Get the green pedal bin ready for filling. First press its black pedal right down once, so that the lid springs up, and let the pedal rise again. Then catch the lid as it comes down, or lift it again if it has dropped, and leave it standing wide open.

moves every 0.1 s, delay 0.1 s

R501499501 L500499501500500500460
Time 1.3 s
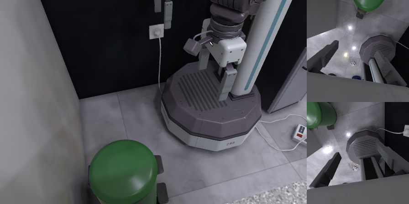C550 R509608440500600500473500596104e543564505 L538602355500600500473500596104e573565417

L496506499499500501460
L490516497496501502460
L483529495494502503460
L478538493492503505460
L475545492490504507460
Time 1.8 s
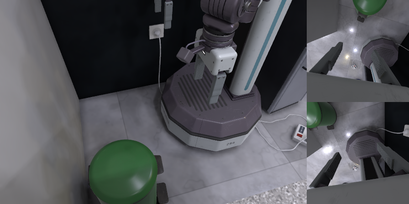C550 R509608440500600500473500596104e543564505 L533610353498600495474504597076e575565417

L476548492489505509460
L478548492489506512460
L480545492490507514460
R500500501 L481540493491508515460
L482533494492508516464
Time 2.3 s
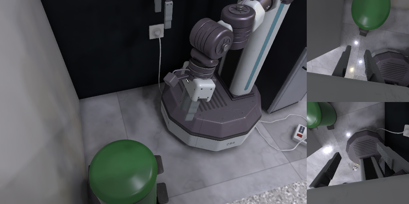C550 R509607440500600500473500596104e543564505 L522633349480596480482517597032e586565413

L485524494493507514500
L488516495495506512500
L492509497497504508500
hold
hold
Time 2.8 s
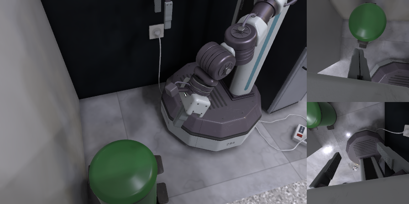C550 R509608440500600500473500596104e543564505 L516643346461589475487522597000e588564411

hold
hold
hold
L501498501
hold
hold
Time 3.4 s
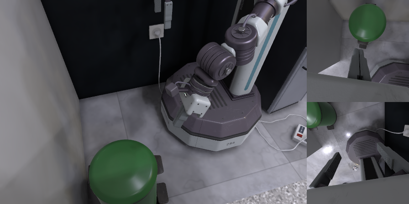C550 R509608440500600500473500596104e543564505 L516643346461588475487522597000e588564411

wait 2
R501502501 L501502501
R501507501e500507500 L501506501e499508501
R501513501e500514500 L500512501e499514501
R500518501e500521499 L500517501e500521501
R500521500e500523499 L500521500e500523499
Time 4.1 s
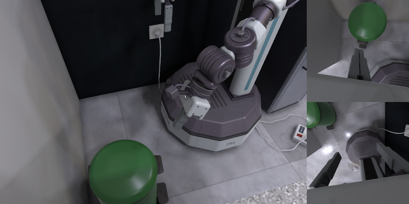C550 R509611440500600500473500596104e543567505 L516646346461588475487522597000e588567412

R500526500e500524500 L501526500e499524499
R501529501e501523501 L500528501e499523498
R500526501e501523501 L500526501e499523499
R501524502e500523500 L500523501e500523499
R501522501e500523500 L501522500e500523500
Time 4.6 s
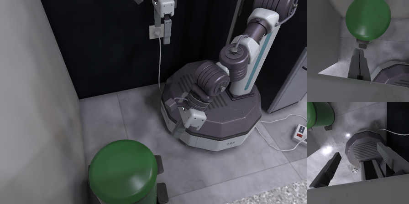C550 R509624440500600500473500596104e543578505 L516659346461588475487522597000e588578411

R501521501e500523500 L501521501e500523500
R500522501e500523499 L501522501e500523500
R500523500e500523500 L500522501e499523500
R500523501e500523500 L500522500e499523500
R501521500e500523500 L500521500e500523500
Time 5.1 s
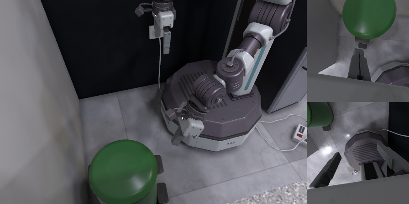C550 R509635440500600500473500596104e543589505 L516670346461588475487522597000e588589411

R501521501e500523500 L500521501e500523500
R501523501e500523500 L501523501e500523500
R500523501e500523500 L501522500e500523500
R500522501e500523500 L500521500e500523500
R500522500e500523500 L500521500e500523500
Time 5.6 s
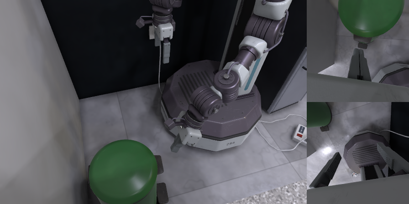C550 R509646440500600500473500596104e543600505 L516681346461588475487522597000e588600411

R501523501e500524500 L500522501e500524500
R501523501e500524500 L500522501e500524500
R500523501e500524500 L500523501e500524500
R500523500e500524499 L501523500e500524500
R500523500e500524499 L501523500e500524500
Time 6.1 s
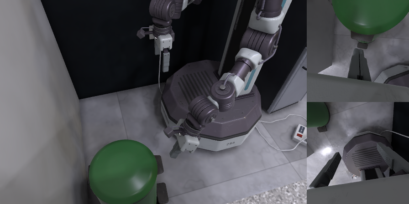C550 R509658440500600500473500596104e543612505 L516693346461588475487522597000e588612411

R501522500e500524500 L500522500e500524500
R501520501e499524500 L500520501e500524501
R500515501e499522499 L500515501e501522502
R500510501e499515499 L501509501e501515501
L500504500
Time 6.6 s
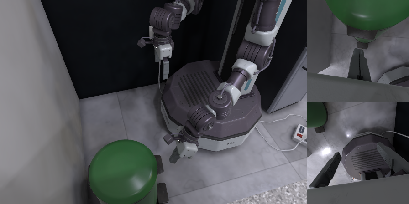C550 R509667440500600500473500596104e543623505 L516702346461588475487522597000e588623412

hold
hold
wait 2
R500501500 L501500500
R500504500e500505500 L501503500e500505500
R500509500e500510500 L501508501e500510500
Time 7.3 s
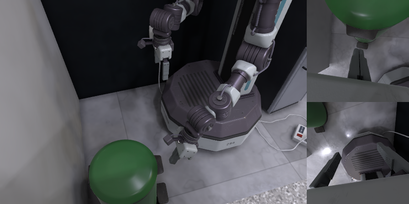C550 R509668440500600500473500596104e543625505 L516703346461588475487522597000e588625412

R500514501e500516500 L500514501e500516500
R500518501e500520500 L500519501e500520500
R501524501e501523500 L500524500e499523499
R501528500e501524501 L500527500e499524499
R501529500e501524501 L500528500e498524498
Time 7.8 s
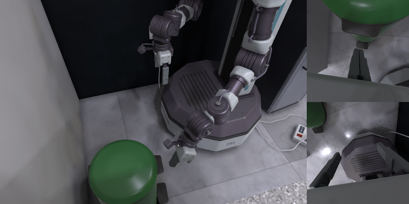C550 R509676440500600500473500596104e543632505 L516711346461588475487522597000e588632412

R500526501e500523500 L500525500e499523499
R500523501e500523500 L500523500e500523500
R500522501e500523500 L500522500e500523500
R500523500e500523500 L500523501e500523500
R500523500e500523500 L500522501e500523500
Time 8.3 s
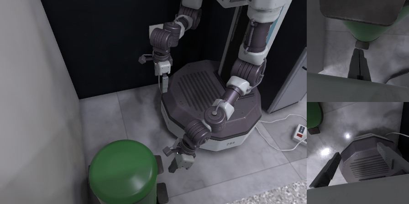C550 R509689440500600500473500596104e543644505 L516724346461588475487522597000e588644411

R501521500e500523500 L500520501e500523501
R501522501e500523500 L501521500e500523500
R500522501e500523500 L501522500e500523500
R500523501e501523500 L501523500e500523499
R500521500e500523499 L500521500e500523500
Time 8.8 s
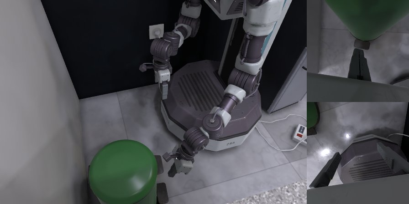C550 R509700440500600500473500596104e543655505 L516735346461588475487522597000e588655411

R501522500e500523500 L500522500e500523500
R500523500e500523500 L500522500e500523500
R500523501e500523500 L500523501e500523500
R500523501e500523500 L500522500e500523500
R501522500e500523500 L500521500e500523500
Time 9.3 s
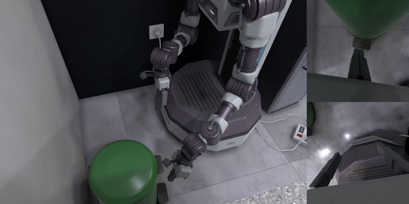C550 R509711440500600500473500596104e543666505 L516746346461588475487522597000e588666411

R500522500e500523500 L500522500e500523500
R500522500e500523500 L500521500e500523500
R500522500e500523500 L500521500e500523500
R501522500e500523500 L500521500e500523501
R500519501e500523500 L500520501e501523501
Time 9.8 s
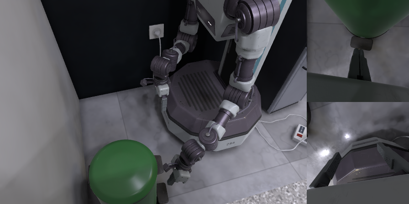C550 R509722440500600500473500596104e543677505 L516757346461588475487522597000e588677411

R500515501e499522499 L500515501e501522502
R500509500e499515499 L500509500e501515501
hold
hold
hold
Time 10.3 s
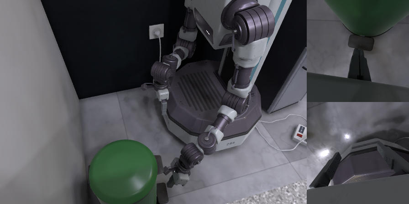C550 R509729440500600500473500596104e542686505 L516764346461588475487522597000e588686412

R500501501
hold
hold
L493505498
L486512497
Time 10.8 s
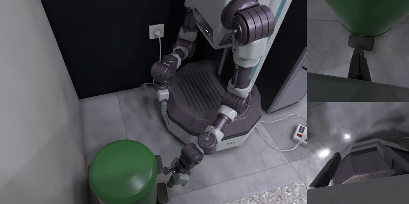C550 R509729440500600500473500596104e543685505 L516764346461588475487522597000e588686412

L482520496
L485525497
L490524497
L495522499
L498519500
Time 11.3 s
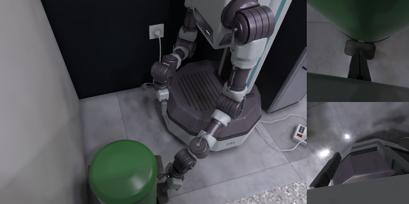C550 R509729440500600500473500596104e543685505 L509773345461588475487522597000e581686406

L499517500
L500515500
L501515501
L501517501
L501517501
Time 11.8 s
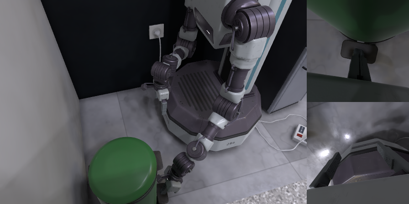C550 R509729440500600500473500596104e543685505 L509780344460588475487522597000e577685403

L500514501
L500512501
L501510501
L501509501
L501508501
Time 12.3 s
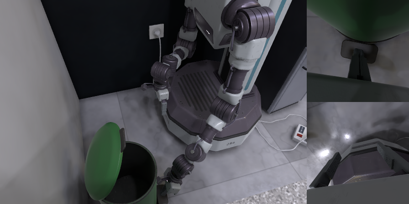C550 R509729440500600500473500596104e543685505 L509785344460588475487522597000e574685400

L501507501
hold
hold
hold
L501493501
L502479501500500500500
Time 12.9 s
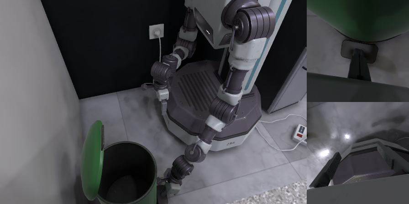C550 R509729440500600500473500596104e543685505 L509786344460588475487522597000e573685399

L501460500499501503500
L500447500498503507500e530501523
L500442501497506511500e531500521
L501440500496507513500
L502439500495507514500
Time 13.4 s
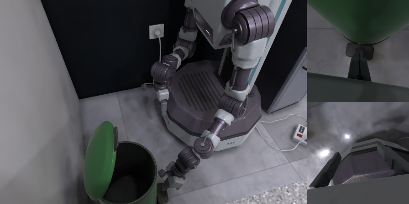C550 R509729440500600500473500596104e543686505 L509765345451583475490523597000e584686408

L501440500495507514500
L501440500495508515500
L499438500495508516500
L497438501495508516500
L494439501495508516500e518495493
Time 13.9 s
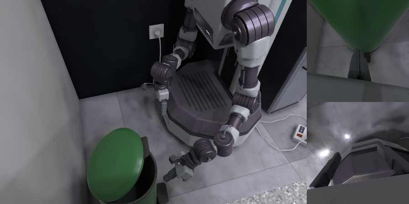C550 R509729440500600500473500596104e543686505 L509737344430567475495530595000e598684410

L493447501495508514500e512496492
L493458501496507511500
L495474501498504507500
hold
L500497500
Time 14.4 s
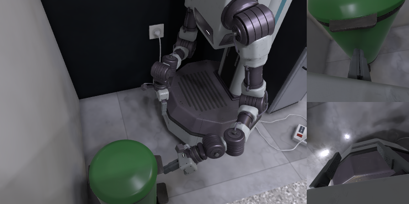C550 R509729440500600500473500596104e543685505 L506717345418553479498535594000e604682407

L500499500
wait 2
L496493500
L492486499499500501500
L492479499
L495477499
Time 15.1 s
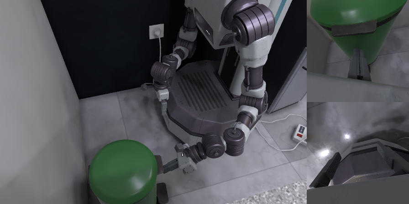C550 R509729440500600500473500596104e543685505 L505715344417552479498535594000e603682406

L498477500
L500478500
L500479501
L500478500
L499474500
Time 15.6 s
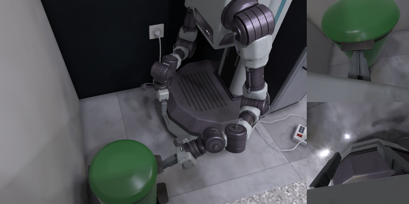C550 R509729440500600500473500596104e543685505 L504705344417552479498535594000e605681402

L497469500499501501500e500497480
L492461499499502502500e498496474
L486454498498503504500
R500499500 L479449497498503506500
L474448497498504507500
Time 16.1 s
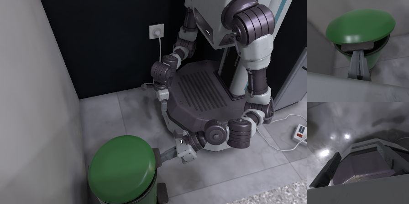C550 R509729440500600500473500596104e543685505 L501689344415549480499536593000e605679392

L470448496497504508500
L467449496497504508500
L463452496497504507500
L460456495498504507500e460491467
L457460494498504507500e455492475
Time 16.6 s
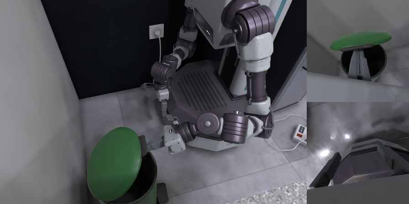C550 R509729440500600500473500596104e543685505 L487665341409538483500540591000e595675372

L454464494498504507500
L451467493497504507500
L449472493497504507500
L448477493497503507500
L448481493497503507500
